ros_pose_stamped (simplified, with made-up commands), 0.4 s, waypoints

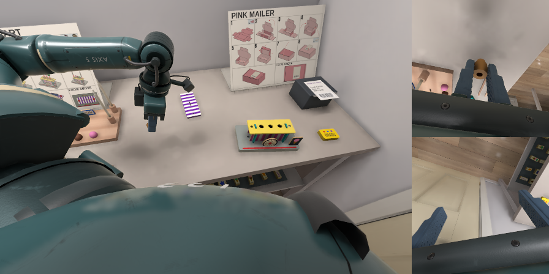R 331 -335 1143, 0 0 -100, 30 95 0, 110. L 289 335 918, -21 22 -95, -74 -68 0, 20. Base. Head 31 53. Camera 94 38 1278, 52 31 -80, 51 -86 0
right_pose: {position: {x: 0.3311, y: -0.3353, z: 1.1425}, orientation: {x: 0.150, y: 0.989, z: 0.001, w: 0.001}}
right_gripper: {position: 0.1100}
left_pose: {position: {x: 0.2893, y: 0.3355, z: 0.9180}, orientation: {x: -0.905, y: 0.397, z: 0.140, w: 0.059}}
left_gripper: {position: 0.0197}
base: {forward: 0.0000, left: 0.0000, turn_left: 0.000}
head: {pan: 0.535, tilt: 0.920}

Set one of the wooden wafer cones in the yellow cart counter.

right_pose: {position: {x: 0.3309, y: -0.3353, z: 1.1426}, orientation: {x: 0.150, y: 0.989, z: 0.000, w: 0.001}}
left_pose: {position: {x: 0.3775, y: 0.2115, z: 0.9219}, orientation: {x: -0.888, y: 0.434, z: 0.138, w: 0.066}}
left_gripper: {position: 0.0160}
head: {pan: 0.534, tilt: 0.918}
